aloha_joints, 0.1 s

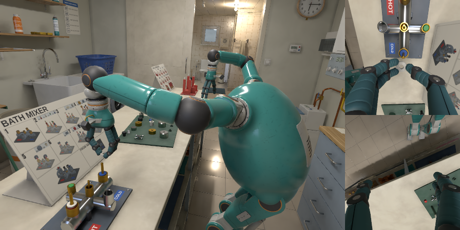R joints 137 93 -81 130 123 -96 -20, 345 -239 201, 0 -1 -100, 4 100 -1, 126, tips 0 -75 146, 12 74 147, -12 74 147. L joints 130 124 -97 90 -78 103 12, 337 606 159, -3 -2 -100, 95 31 -4, 13, tips 0 15 145, 12 -16 146, -12 -15 146. Torso joints 403. Base. Camera -169 1000 501, 51 -80 -33, -84 -55 5
[2.264, 2.159, -1.691, 1.578, -1.360, 1.799, 0.203, 0.11, 0.000, 0.015, 0.145, 0.012, -0.016, 0.146, -0.012, -0.015, 0.146, 2.399, 1.623, -1.416, 2.274, 2.139, -1.677, -0.347, 1.00, 0.000, -0.075, 0.146, 0.012, 0.074, 0.147, -0.012, 0.074, 0.147, 0.403, 0.000, 0.000, 0.000]

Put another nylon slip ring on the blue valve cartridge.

[2.256, 2.159, -1.700, 1.569, -1.361, 1.785, 0.189, 0.00, 0.000, 0.007, 0.142, 0.012, -0.010, 0.144, -0.012, -0.009, 0.144, 2.399, 1.623, -1.416, 2.274, 2.139, -1.677, -0.346, 1.00, 0.000, -0.075, 0.146, 0.012, 0.074, 0.147, -0.012, 0.074, 0.147, 0.403, 0.000, 0.000, 0.000]
